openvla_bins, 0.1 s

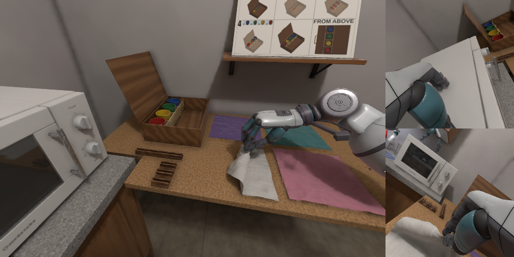R 191 57 521, -42 71 56, -89 -45 -10, 0, tips 22 47 153, 30 62 155, 6 60 153. L -486 17 190, 0 85 52, 20 51 -84, 119, tips 21 14 152, 30 -130 154, 6 -130 154. Base. Head -12 31. Camera 1327, 0 -85 -52

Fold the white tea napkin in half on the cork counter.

133 131 128 131 126 132 0 128 128 128 128 128 128 128 128 128 128 128 128 128 128 128 255 128 128 128 128 128 128 128 128 128 128 128 128 128 128
